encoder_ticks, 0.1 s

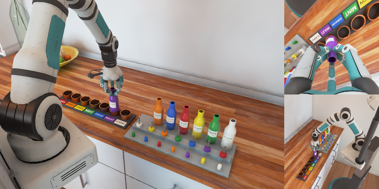R joints -32 33 108 0 39 12, 494 272 148, 0 0 -100, 94 33 0, 19, tips 0 -18 145, 17 -6 146, 11 14 146, -10 14 145, -16 -5 145. Torso joints 861. Base. Camera -40 -514 774, 56 60 -57, 73 -69 -1
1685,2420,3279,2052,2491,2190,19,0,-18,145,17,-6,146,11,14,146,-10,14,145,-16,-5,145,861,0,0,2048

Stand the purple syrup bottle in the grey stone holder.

1686,2425,3281,2052,2483,2189,7,0,-19,146,18,-6,146,11,15,146,-10,15,145,-17,-5,145,861,0,0,2048
